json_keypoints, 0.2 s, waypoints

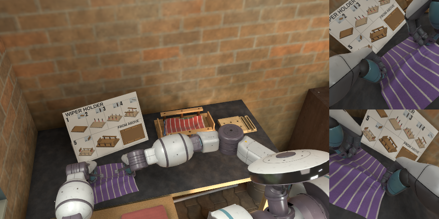R 716 406 30, 0 1 -100, 100 0 0, 0, tips 23 55 149, 30 70 152, 6 65 153. L 745 590 20, 1 0 -100, -96 27 -1, 0, tips 23 -61 150, 29 -76 153, 6 -58 154. Base. Camera -266 565 1261, 73 -26 -63, -35 -94 -1
{"right": {"points": [715.9, 404.5, 150.3, 706.2, 405.7, 30.3, 726.2, 405.7, 30.4], "thumb": [22.8, 55.3, 149.5], "index": [29.5, 70.1, 152.5], "middle": [6.2, 64.5, 153.0]}, "left": {"points": [743.3, 590.6, 139.7, 734.9, 593.2, 19.6, 754.2, 587.8, 19.8], "thumb": [23.5, -61.3, 150.3], "index": [29.3, -76.1, 153.2], "middle": [6.2, -58.1, 153.6]}, "base": [0.0, 0.0, 0.000]}

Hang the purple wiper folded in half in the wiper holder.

{"right": {"points": [715.9, 404.5, 154.3, 706.2, 405.6, 34.3, 726.2, 405.7, 34.4], "thumb": [22.8, 61.4, 147.5], "index": [29.3, 65.7, 151.0], "middle": [6.2, 61.5, 152.0]}, "left": {"points": [742.7, 590.8, 139.0, 734.2, 593.2, 18.9, 753.5, 587.8, 19.1], "thumb": [23.1, -70.2, 146.2], "index": [29.1, -71.2, 151.9], "middle": [6.5, -54.3, 151.8]}, "base": [-0.1, 0.0, 0.000]}
